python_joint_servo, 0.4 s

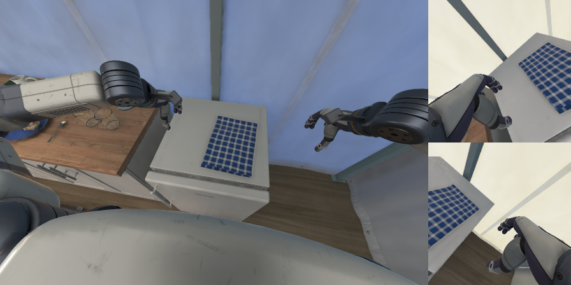R joints 82 76 -77 136 -118 74 -122, 452 -260 219, 0 0 -100, 100 9 1, 76, tips 15 2 124, 24 93 125, 6 93 125, -10 40 66, -21 39 60. L joints 86 68 -80 137 60 -80 66, 449 219 219, 0 1 -100, -100 8 0, 66, tips 15 -6 124, 24 -87 125, 7 -87 125, -10 -40 66, -21 -39 59. Torso joints 761. Base. Camera 120 11 591, 56 10 -83, 17 -98 0
right.servo_j([1.436, 1.323, -1.336, 2.373, -2.060, 1.298, -2.128])
right.gripper.move(0.076)
right.move_thumb(0.015, 0.002, 0.124)
right.move_index(0.024, 0.093, 0.125)
right.move_middle(0.006, 0.093, 0.125)
right.move_ring(-0.010, 0.040, 0.066)
right.move_little(-0.021, 0.039, 0.060)
left.servo_j([1.501, 1.189, -1.404, 2.396, 1.040, -1.388, 1.152])
left.gripper.move(0.066)
left.move_thumb(0.015, -0.006, 0.124)
left.move_index(0.024, -0.087, 0.125)
left.move_middle(0.007, -0.087, 0.125)
left.move_ring(-0.010, -0.040, 0.066)
left.move_little(-0.021, -0.039, 0.059)
torso.move(0.761)
base.move(0.000, 0.000, 0.000)

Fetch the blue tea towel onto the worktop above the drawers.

right.servo_j([1.437, 1.317, -1.335, 2.374, -2.062, 1.304, -2.124])
right.move_thumb(0.015, 0.001, 0.124)
right.move_index(0.023, 0.093, 0.125)
right.move_ring(-0.010, 0.041, 0.066)
right.move_little(-0.021, 0.039, 0.059)
left.servo_j([1.499, 1.196, -1.404, 2.396, 1.041, -1.382, 1.147])
left.move_thumb(0.015, -0.006, 0.125)
base.move(0.000, -0.025, 0.000)
